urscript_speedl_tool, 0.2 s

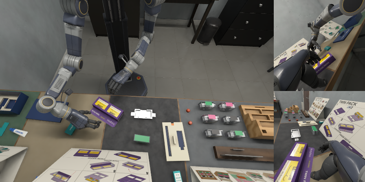R -236 695 219, 38 88 29, 70 -7 -71, 75, tips 14 2 124, 24 92 126, 6 92 126, -10 40 66, -21 39 60. L -136 696 411, -33 86 -38, 56 51 65, 62, tips 15 -8 124, 21 -85 125, 4 -85 126, -13 -86 121, -27 -88 109. Base. Camera 1570, 1 87 49, 100 -1 0

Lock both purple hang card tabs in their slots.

halt
